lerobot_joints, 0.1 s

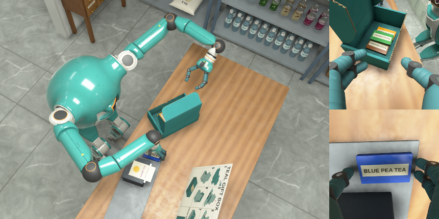R joints 123 49 -81 99 102 -87 56, 488 -42 27, -1 -1 -100, 94 35 -1, 102, tips 0 -61 146, 12 59 146, -12 59 147. L joints 86 109 -58 86 159 -92 1, 434 370 159, -5 -79 -61, -100 7 0, 56, tips 0 37 146, 12 -36 147, -12 -36 147. Torso joints 382. Base. Camera 803 -440 1572, -25 37 -89, 79 61 4
{"right_j1.pos": 122.7, "right_j2.pos": 48.5, "right_j3.pos": -81.2, "right_j4.pos": 98.6, "right_j5.pos": 102.1, "right_j6.pos": -86.8, "right_j7.pos": 56.1, "right_grip.pos": 81, "right_thumb_x.pos": 0.0, "right_thumb_y.pos": -60.5, "right_thumb_z.pos": 145.6, "right_index_x.pos": 11.5, "right_index_y.pos": 58.9, "right_index_z.pos": 146.5, "right_middle_x.pos": -11.5, "right_middle_y.pos": 59.0, "right_middle_z.pos": 146.9, "left_j1.pos": 86.1, "left_j2.pos": 109.0, "left_j3.pos": -58.3, "left_j4.pos": 86.3, "left_j5.pos": 158.6, "left_j6.pos": -91.6, "left_j7.pos": 0.7, "left_grip.pos": 45, "left_thumb_x.pos": 0.0, "left_thumb_y.pos": 37.3, "left_thumb_z.pos": 145.7, "left_index_x.pos": 11.5, "left_index_y.pos": -36.4, "left_index_z.pos": 146.8, "left_middle_x.pos": -11.5, "left_middle_y.pos": -35.7, "left_middle_z.pos": 146.7, "t1.pos": 382.1, "forward.pos": 0.0, "left.pos": 0.0, "turn_left.pos": 0.0}

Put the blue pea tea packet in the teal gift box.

{"right_j1.pos": 122.7, "right_j2.pos": 48.5, "right_j3.pos": -81.2, "right_j4.pos": 98.6, "right_j5.pos": 102.1, "right_j6.pos": -86.8, "right_j7.pos": 56.0, "right_grip.pos": 75, "right_thumb_x.pos": 0.0, "right_thumb_y.pos": -53.5, "right_thumb_z.pos": 145.5, "right_index_x.pos": 11.5, "right_index_y.pos": 54.0, "right_index_z.pos": 146.5, "right_middle_x.pos": -11.5, "right_middle_y.pos": 55.1, "right_middle_z.pos": 146.9, "left_j1.pos": 86.1, "left_j2.pos": 109.0, "left_j3.pos": -58.3, "left_j4.pos": 86.3, "left_j5.pos": 158.6, "left_j6.pos": -91.6, "left_j7.pos": 0.7, "left_grip.pos": 44, "left_thumb_x.pos": 0.0, "left_thumb_y.pos": 37.0, "left_thumb_z.pos": 145.7, "left_index_x.pos": 11.5, "left_index_y.pos": -36.5, "left_index_z.pos": 146.8, "left_middle_x.pos": -11.5, "left_middle_y.pos": -36.0, "left_middle_z.pos": 146.7, "t1.pos": 382.2, "forward.pos": 0.0, "left.pos": 0.1, "turn_left.pos": 0.0}
